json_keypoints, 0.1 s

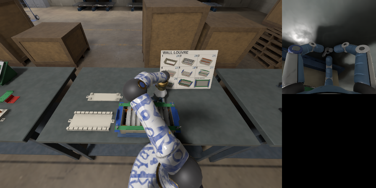R 542 10 855, -3 1 -100, -9 -100 -1, 30, tips 0 -23 132, 19 12 132, -20 12 132. Base. Head 0 49. Camera 19 151 1544, 66 0 -75, 0 -100 0
{"arm": {"points": [546.7, 8.3, 975.1, 544.7, 34.9, 855.5, 540.2, -14.8, 854.9], "thumb": [0.0, -23.2, 132.3], "index": [19.2, 11.7, 132.1], "middle": [-19.9, 11.8, 132.3]}, "base": [0.0, 0.0, 0.000], "head": [0.002, 0.851]}

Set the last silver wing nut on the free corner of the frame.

{"arm": {"points": [546.5, 7.4, 967.9, 544.9, 34.1, 848.3, 540.3, -15.9, 847.7], "thumb": [0.0, -22.7, 132.0], "index": [19.5, 12.0, 132.3], "middle": [-20.3, 11.9, 132.4]}, "base": [-0.1, -0.1, 0.000]}
